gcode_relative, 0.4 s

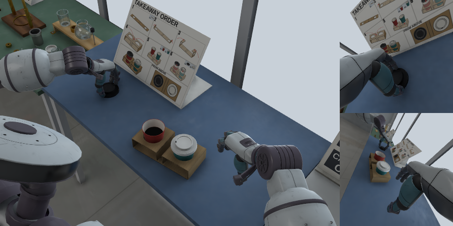R 632 -243 148, 9 15 -98, 52 83 18, 94, tips 21 1 153, 30 115 154, 6 115 155. L 732 391 27, 4 1 -100, -99 -16 -4, 63, tips 21 -16 153, 30 -100 155, 6 -100 154. Base. Camera 9 -501 1067, 54 42 -73, 62 -79 0

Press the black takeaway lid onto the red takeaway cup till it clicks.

T2 G91 G1 X0.4 Y0.3 Z2.2 A0.0 B0.0 C0.0 S48.9
T2 M100 (thumb) -0.2 -11.3 0.0
T2 M100 (index) 0.0 0.8 -0.5
T2 M100 (middle) -0.1 9.7 -0.1
